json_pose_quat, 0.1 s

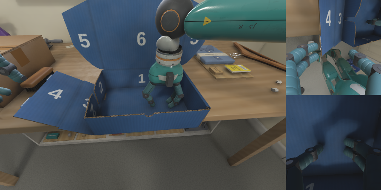R 453 -62 770, 1 -1 -100, 9 -100 1, 40, tips 0 -29 145, 12 28 147, -12 28 147. L 374 280 901, 3 -53 -85, 6 -84 53, 60, tips 0 39 146, 12 -38 146, -12 -37 146. Base. Head 0 42. Camera 190 1 1038, 74 0 -67, 0 -100 0
{"right": {"position": [0.453, -0.062, 0.770], "rotation": [0.005, 0.999, 0.043, 0.004], "gripper": 0.040, "thumb": [0.000, -0.029, 0.145], "index": [0.012, 0.028, 0.147], "middle": [-0.012, 0.028, 0.147]}, "left": {"position": [0.374, 0.280, 0.901], "rotation": [0.278, 0.960, 0.031, 0.007], "gripper": 0.060, "thumb": [0.000, 0.039, 0.146], "index": [0.012, -0.038, 0.146], "middle": [-0.012, -0.037, 0.146]}, "base": [0.000, 0.000, 0.000], "head": [0.000, 0.733]}

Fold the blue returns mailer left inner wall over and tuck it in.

{"right": {"position": [0.450, -0.063, 0.759], "rotation": [0.004, 0.999, 0.043, 0.001], "gripper": 0.047, "thumb": [0.000, -0.034, 0.147], "middle": [-0.012, 0.031, 0.148]}, "left": {"position": [0.377, 0.289, 0.895], "rotation": [0.293, 0.956, 0.028, 0.008], "middle": [-0.012, -0.038, 0.146]}}
